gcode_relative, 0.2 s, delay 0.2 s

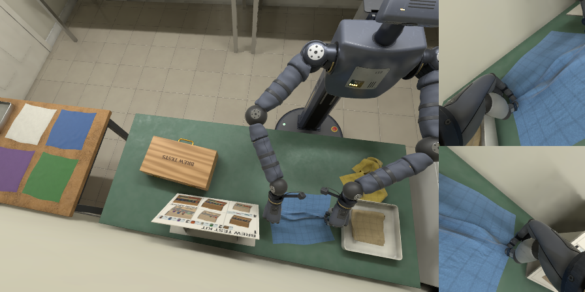R 693 -288 819, -1 0 -100, 100 -2 -1, 0, tips 15 38 125, 17 51 126, 7 45 63, -10 43 56, -22 42 51. L 666 -47 815, 0 -9 -100, -100 5 0, 0, tips 16 -38 123, 17 -53 124, 7 -45 63, -10 -43 56, -22 -42 51. Base. Camera 782 -423 1960, -33 -15 -93, -16 98 -10

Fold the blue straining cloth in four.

T1 G91 G1 X-0.2 Y-0.2 Z9.9
T2 G91 G1 X-0.1 Y-0.5 Z10.6 A0.0 B0.0 C0.0 S0.5
